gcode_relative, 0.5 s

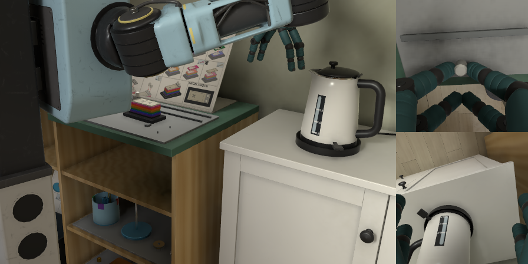R 507 -161 260, 0 0 -100, 0 100 0, 112, tips 19 -66 131, 19 66 131, -19 66 131, -19 -66 131. L 225 463 23, 0 0 -100, 21 -98 0, 9, tips 19 11 131, 19 -14 131, -19 -7 130, -19 7 130. Base. Camera -339 -850 463, 61 71 -35, 76 -65 2

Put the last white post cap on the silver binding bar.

T2 G91 G1 X16.7 Y-17.7 Z57.0 A0.0 B0.0 C0.0 S0.0
